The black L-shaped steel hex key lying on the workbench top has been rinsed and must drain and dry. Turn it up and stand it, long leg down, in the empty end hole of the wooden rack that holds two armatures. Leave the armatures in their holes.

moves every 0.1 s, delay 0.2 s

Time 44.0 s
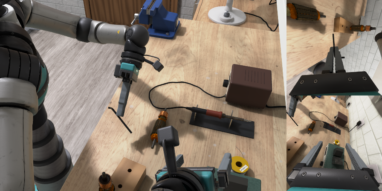C544 R531614326539557573591465478080e450614290 L485647383477565427493425435004e451628470

L504495486502487515500
L504495486503487514500
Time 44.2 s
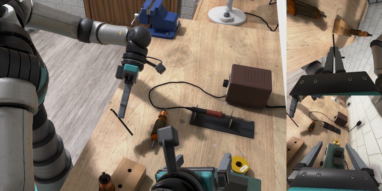C544 R531614326539557573591465478080e450614290 L486646379477564427507426433004e452627468

L504495485503487514500
L504495485503487514500
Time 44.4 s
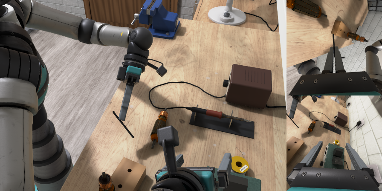C544 R531614326539557573591465478080e450614290 L487645376477563426522429433004e454627466

L504495485502487514500
L504496486503486514500
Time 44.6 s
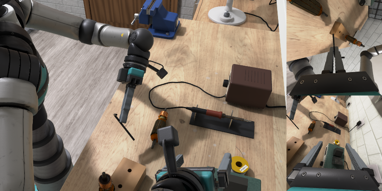C544 R531614326539557573591465478080e450614290 L488644373478562425535433434004e455626464

L503497486503486513500
L503497486503486513500
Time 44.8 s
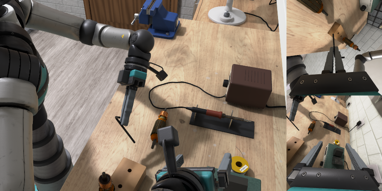C544 R531614326539557573591465478080e450614290 L489643370479561424549439437004e456626462

L503496485502486513500
L503497485503486513500
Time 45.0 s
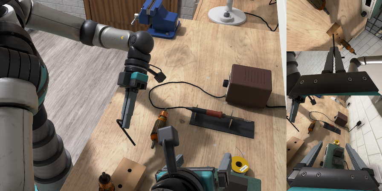C544 R531614326539557573591465478080e450614290 L489642367481561423560446442004e457625461

L503498486503485513500e502502491
L503498487502485513500
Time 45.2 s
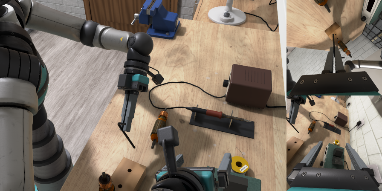C544 R531614326539557573591465478080e450614290 L490641364483561423571453448004e458625459

L503498487502485513500
L503498487502485513500
